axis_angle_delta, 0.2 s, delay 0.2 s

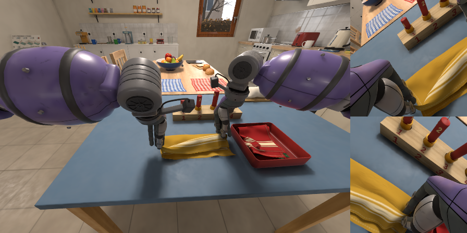R 536 -185 44, -53 0 -85, 85 0 -53, 0, tips 16 42 123, 21 56 125, 4 55 125, -13 51 122. L 500 28 53, -17 0 -99, -99 -1 17, 0, tips 12 -37 125, 20 -49 125, 4 -46 124, -13 -47 122. Base. Camera 235 -4 337, 82 -4 -57, -5 -100 0

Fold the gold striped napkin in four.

right position: -0.9 0.0 -0.3; rotation: 0.02 1.00 -0.01 11.2; thumb: 0.1 1.0 -0.3; index: 0.0 -0.8 -0.3; middle: 0.0 -0.3 -0.1; ring: 0.0 0.0 0.0
left position: -1.3 -0.1 -1.0; rotation: 0.03 1.00 0.02 2.2; thumb: 0.4 -1.8 -0.6; index: 0.0 1.0 -0.4; middle: 0.0 0.1 0.0
base: 0.0 0.0 0.0
